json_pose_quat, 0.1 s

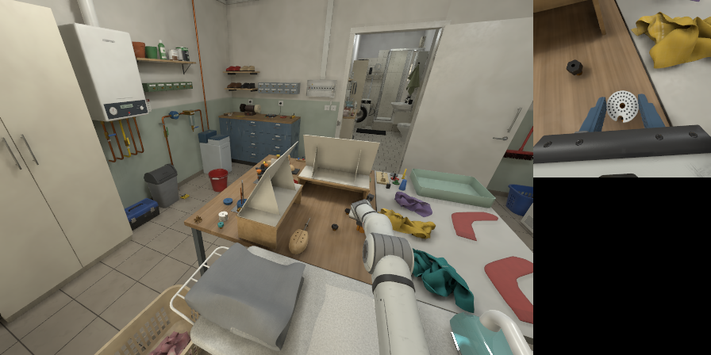R 955 -59 63, 66 -24 -71, -34 -94 0, 48. Base. Camera 13 175 720, 86 25 -44, 28 -96 0
{"arm": {"position": [0.955, -0.059, 0.063], "rotation": [0.065, 0.911, -0.162, 0.375], "gripper": 0.048}, "base": [0.000, 0.000, 0.000]}

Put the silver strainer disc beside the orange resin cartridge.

{"arm": {"position": [0.961, -0.060, 0.057], "rotation": [0.065, 0.910, -0.161, 0.377], "gripper": 0.037}}
